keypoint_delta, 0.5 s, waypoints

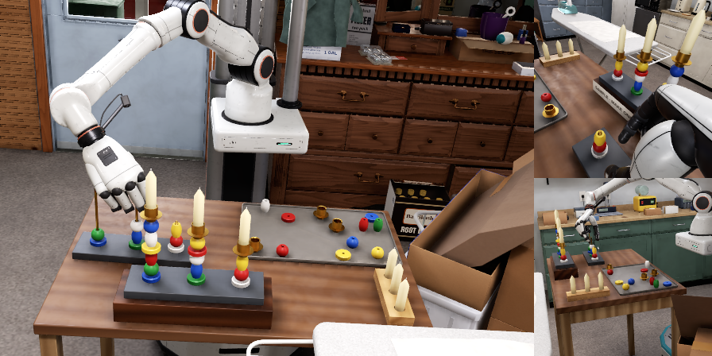R -221 740 1278, 38 90 24, 52 1 -86, 24, tips 21 35 176, 22 96 178, 9 64 94, -14 59 83, -32 59 76. Camera 874, 4 45 89, 100 -8 0

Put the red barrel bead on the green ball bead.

R615505537495502494493501504t500501500i499499500m500497511r500497508l502497507
